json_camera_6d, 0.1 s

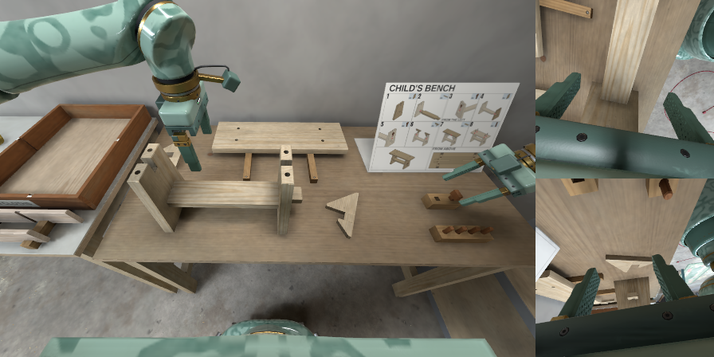R 492 27 510, -59 48 65, 4 82 -58, 67. L -145 -71 427, 0 61 79, -1 79 -61, 105. Base. Head 0 52. Camera 1328, 0 -61 -79
{"right": {"position": [0.492, 0.027, 0.510], "rotation": [0.806, 0.317, 0.501, 0.036, 0.817, -0.575], "gripper": 0.067}, "left": {"position": [-0.145, -0.071, 0.427], "rotation": [1.000, 0.008, -0.004, -0.009, 0.791, -0.612], "gripper": 0.105}, "base": [0.000, 0.000, 0.000], "head": [0.002, 0.908]}

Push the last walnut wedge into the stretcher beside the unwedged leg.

{"right": {"position": [0.509, 0.038, 0.524], "rotation": [0.786, 0.394, 0.477, -0.026, 0.791, -0.611], "gripper": 0.067}, "left": {"position": [-0.144, -0.071, 0.427], "rotation": [1.000, 0.008, -0.003, -0.008, 0.790, -0.613], "gripper": 0.105}, "base": [0.000, 0.000, 0.000], "head": [0.003, 0.908]}
